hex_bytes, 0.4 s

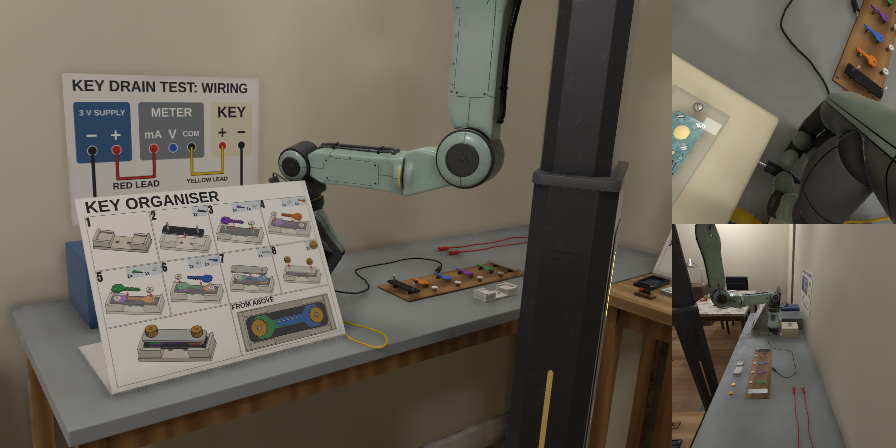R -58 430 1256, -36 91 -20, 80 41 44, 0, tips 22 43 129, 25 65 131, 8 54 76, -14 52 68. Base. Camera 1265, 1 23 97, 100 -3 0

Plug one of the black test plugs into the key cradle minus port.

8387FD7C37FC80E7DAFF8800800800800800800800800800800800800800800800
